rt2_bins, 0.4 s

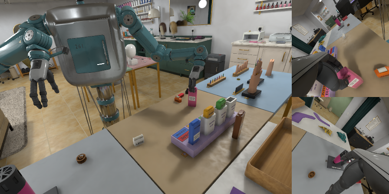R 462 -97 1100, 0 0 -100, 100 0 0, 96, tips 15 -12 123, 21 106 124, 4 106 125. L 207 571 921, 0 0 -100, -81 59 0, 32, tips 15 -25 124, 21 -71 125, 5 -73 125. Base. Camera 1006 220 1316, -89 7 -45, 12 99 -10

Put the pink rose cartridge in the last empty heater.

0 128 128 128 128 128 128 0 128 128 128 128 128 128 128 128 128 128 128 124 128 128 128 162 128 130 129 128 126 129 128 129 128 128 128 128
